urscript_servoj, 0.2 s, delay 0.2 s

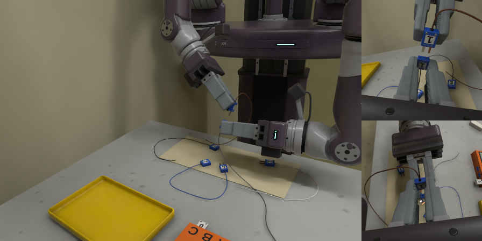R joints -6 -8 83 91 110 43 -14, 376 -11 139, 34 69 -65, 91 -7 40, 15. L joints 5 76 14 89 -98 -87 156, 399 -3 90, -4 -100 -4, -91 6 -41, 15. Torso joints 768. Camera 924 159 356, -81 -43 -41, -44 89 -6
servoj([-0.1024, -0.1442, 1.4455, 1.5874, 1.9142, 0.7577, -0.2465]) # right
rq_move(215) # right
servoj([0.0875, 1.3348, 0.2503, 1.5517, -1.7027, -1.5265, 2.7231]) # left
rq_move(213) # left
set_torso([0.768])

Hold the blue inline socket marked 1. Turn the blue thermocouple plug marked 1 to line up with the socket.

servoj([-0.0979, -0.1187, 1.4560, 1.5678, 1.9354, 0.7543, -0.2729]) # right
rq_move(255) # right
servoj([0.0875, 1.3439, 0.2494, 1.5433, -1.7026, -1.5266, 2.7231]) # left
rq_move(255) # left
set_torso([0.771])
